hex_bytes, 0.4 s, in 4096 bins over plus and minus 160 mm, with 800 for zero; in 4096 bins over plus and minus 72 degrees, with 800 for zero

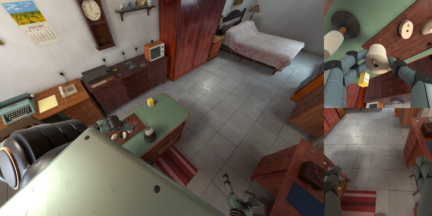R 376 662 29, 58 50 64, 73 3 -68, 126, tips 0 -75 146, 12 74 147, -12 74 147. L -259 732 382, 6 94 35, -100 3 7, 29, tips 0 23 145, 12 -23 147, -12 -22 146. Base. Head 30 52. Camera 941, -1 78 62, 100 1 0

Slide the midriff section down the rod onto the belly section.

8017FE8048008008000008008008008008008008008008005F15295D991F825AB9E38800800800800800800800800800800800800800800
